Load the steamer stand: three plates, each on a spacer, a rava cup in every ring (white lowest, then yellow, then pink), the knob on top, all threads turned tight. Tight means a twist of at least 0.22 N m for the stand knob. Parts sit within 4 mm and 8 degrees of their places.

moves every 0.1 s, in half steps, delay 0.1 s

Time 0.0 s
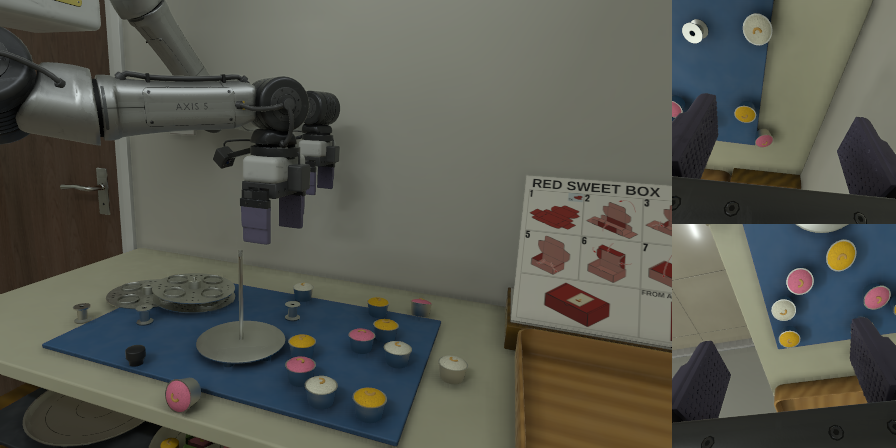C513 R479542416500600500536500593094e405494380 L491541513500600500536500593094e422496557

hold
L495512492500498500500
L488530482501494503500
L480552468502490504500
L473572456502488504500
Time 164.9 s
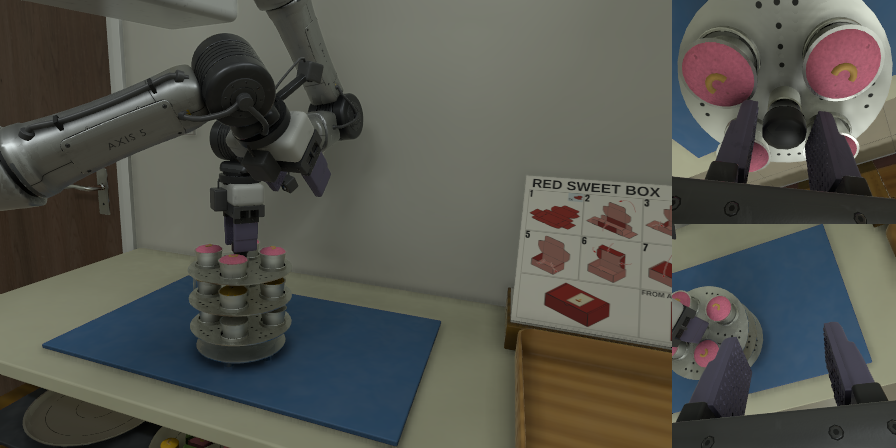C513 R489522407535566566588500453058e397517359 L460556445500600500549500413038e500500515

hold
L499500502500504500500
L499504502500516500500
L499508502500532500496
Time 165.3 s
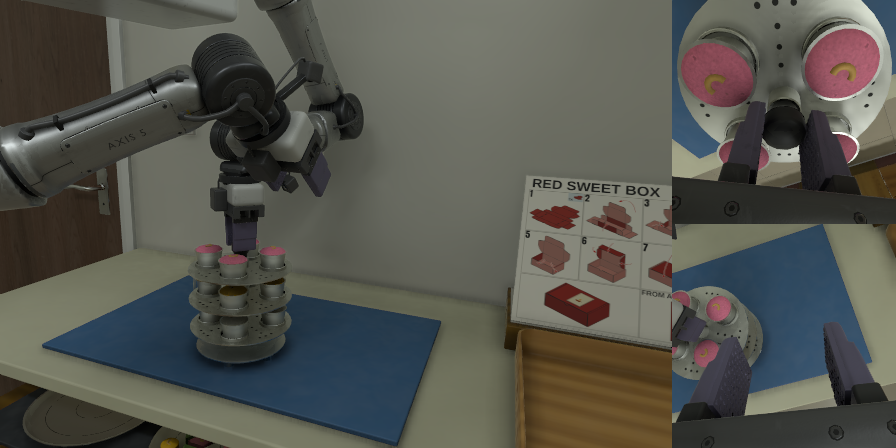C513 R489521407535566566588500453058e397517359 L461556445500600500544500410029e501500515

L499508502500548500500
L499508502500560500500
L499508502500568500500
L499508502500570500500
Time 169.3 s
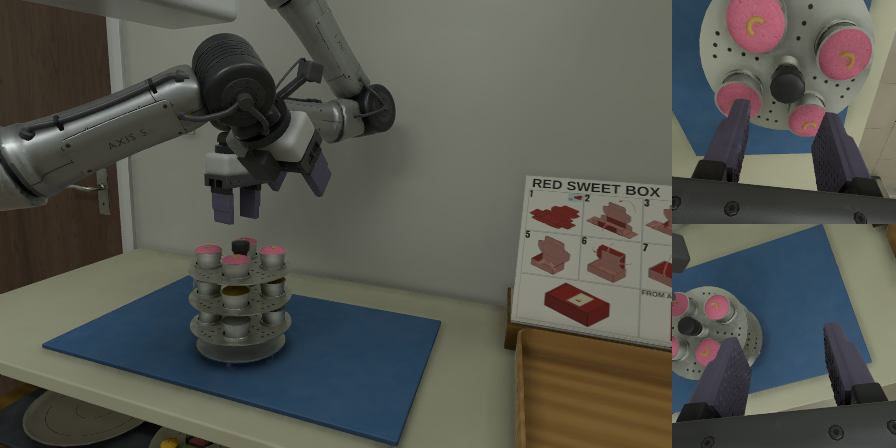C513 R489521407536566566588500453058e397517359 L457543447500600500444500417050e516496505

L421478556
L417500561
L417514561
L428518552
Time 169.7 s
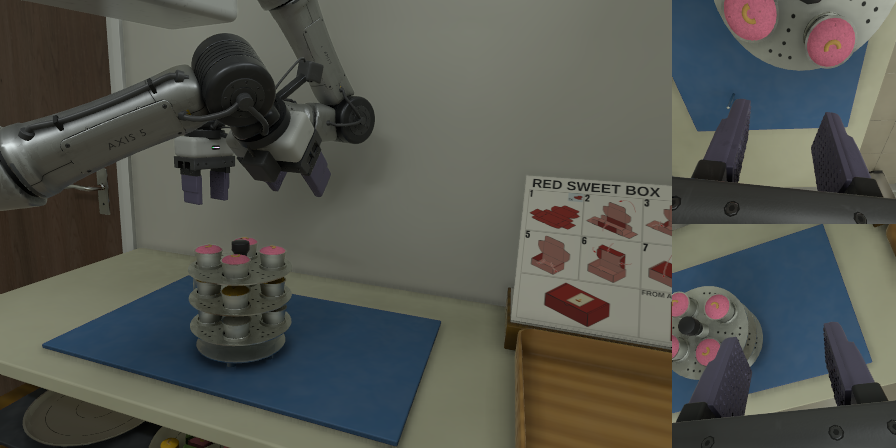C513 R489522407535566566588500453058e397517359 L441539460500600500445500417050e506501510

L445516539
L467512525
L486506510
hold
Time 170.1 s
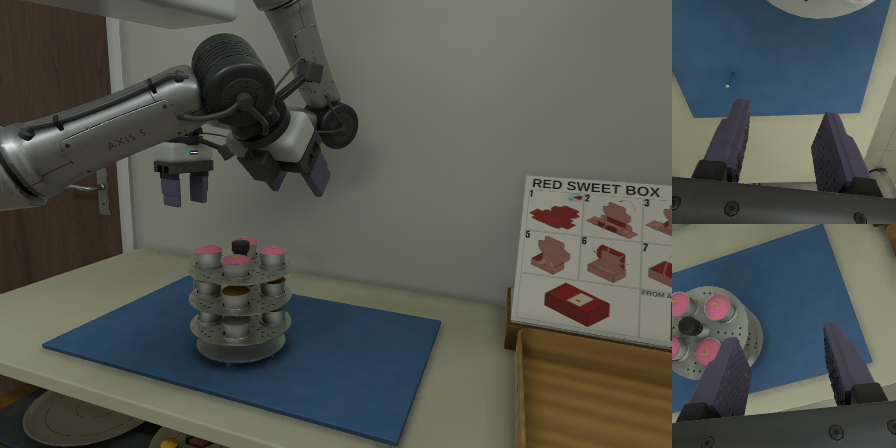C513 R489522407535566566588500453058e397517359 L430542467500600500445500417050e497503514

hold
hold
hold
hold
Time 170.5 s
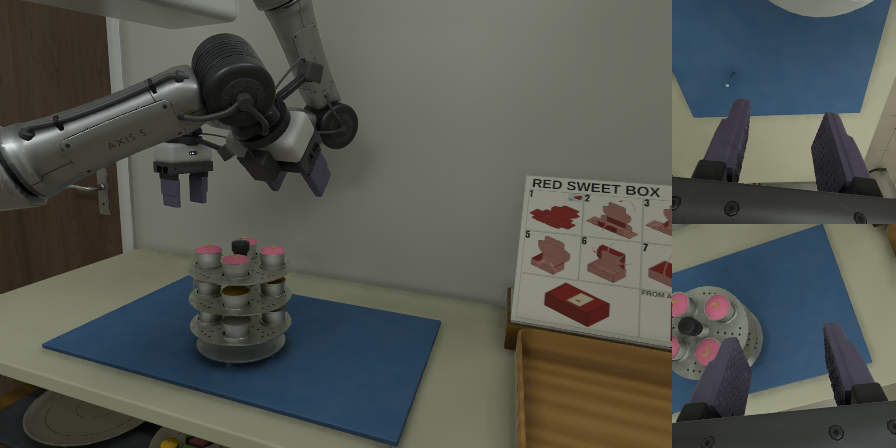C513 R489522407535566566588500453058e397517359 L430542467500600500445500417050e497503514

hold
hold
hold
hold
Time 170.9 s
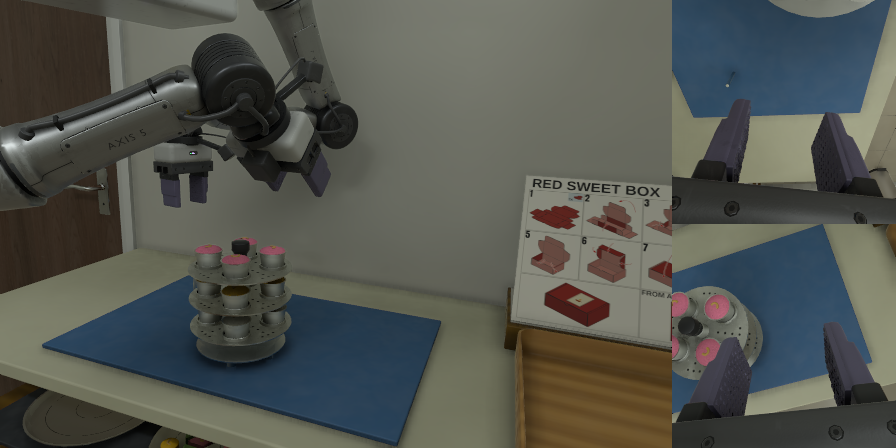C513 R489522407535566566588500453058e397517359 L430542467500600500444500417050e497503514

hold
hold
hold
hold
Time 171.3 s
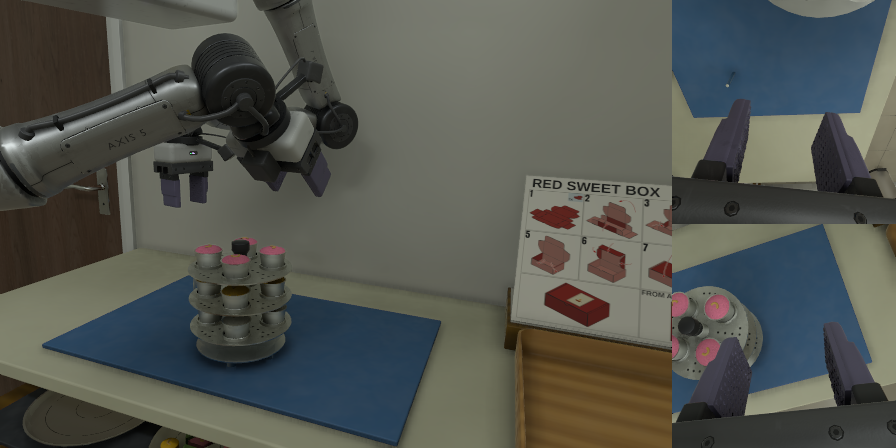C513 R489522407535566566588500453058e397517359 L430542467500600500444500417050e497503514

hold
hold
hold
hold
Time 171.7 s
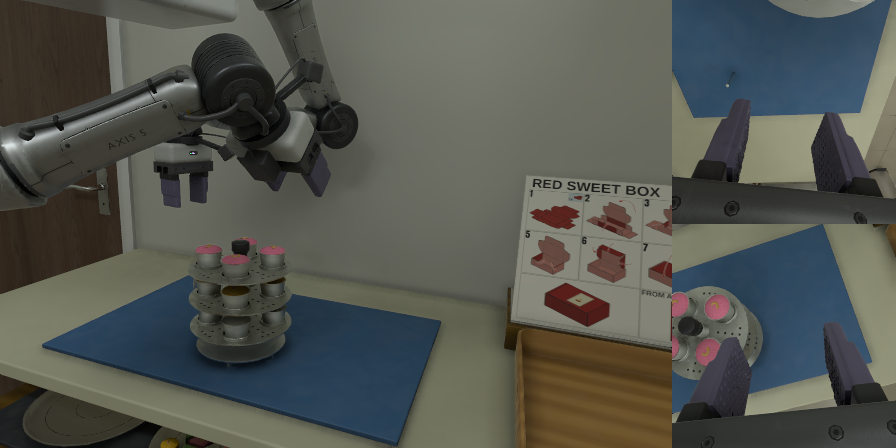C513 R489522407535566566588500453058e397517359 L430542467500600500444500417050e497503514

done
